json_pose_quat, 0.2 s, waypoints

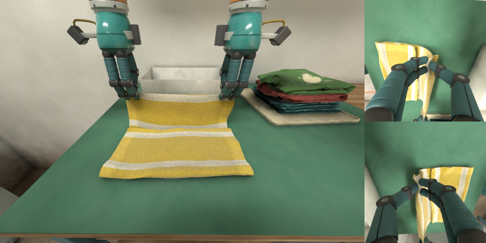R 466 -108 97, -2 0 -100, -100 -1 2, 0, tips 0 -22 143, 12 -5 144, -12 -5 144. L 473 124 98, -3 0 -100, 100 1 -3, 0, tips 0 16 144, 12 -1 146, -12 -1 146. Base. Head 0 36. Camera 194 0 215, 81 0 -58, 0 -100 0
{"right": {"position": [0.466, -0.108, 0.097], "rotation": [0.009, 0.711, -0.703, -0.008], "gripper": 0.000, "thumb": [0.000, -0.022, 0.143], "index": [0.012, -0.005, 0.144], "middle": [-0.012, -0.005, 0.144]}, "left": {"position": [0.473, 0.124, 0.098], "rotation": [0.010, -0.704, -0.710, 0.009], "gripper": 0.000, "thumb": [0.000, 0.016, 0.144], "index": [0.012, -0.001, 0.146], "middle": [-0.012, -0.001, 0.146]}, "base": [0.000, 0.000, 0.000], "head": [0.002, 0.621]}

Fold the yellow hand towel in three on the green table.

{"right": {"position": [0.451, -0.108, 0.103], "rotation": [0.006, 0.711, -0.703, -0.005], "thumb": [0.000, -0.001, 0.134], "index": [0.012, -0.019, 0.135], "middle": [-0.012, -0.020, 0.134]}, "left": {"position": [0.458, 0.124, 0.104], "rotation": [0.007, -0.704, -0.710, 0.006], "thumb": [0.000, -0.008, 0.132], "index": [0.012, 0.018, 0.135], "middle": [-0.012, 0.017, 0.135]}, "head": [0.003, 0.620]}
